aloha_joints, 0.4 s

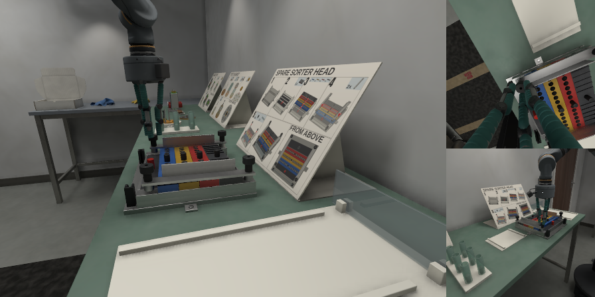R joints -16 21 45 86 -16 58 110, 638 5 100, 0 0 -100, 76 -65 1, 23. Torso joints 813. Base. Camera 76 -389 248, 91 30 -30, 30 -95 -2
[-0.284, 0.375, 0.780, 1.496, -0.272, 1.005, 1.928, 0.18, 0.813, 0.000, 0.000, 0.000]

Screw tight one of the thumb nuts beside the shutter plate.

[-0.402, 0.535, 0.795, 1.460, -0.280, 1.029, 2.750, 0.11, 0.813, 0.000, 0.000, 0.000]
